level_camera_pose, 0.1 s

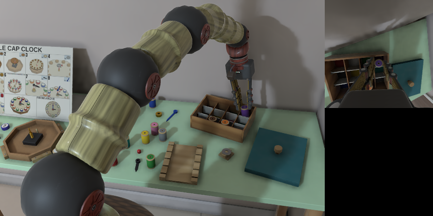R 272 762 1004, 17 98 -10, 86 -20 -47, 28. Base. Camera 843, -3 61 79, 100 5 0
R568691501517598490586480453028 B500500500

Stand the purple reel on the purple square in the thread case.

R568693501518598491586480453000
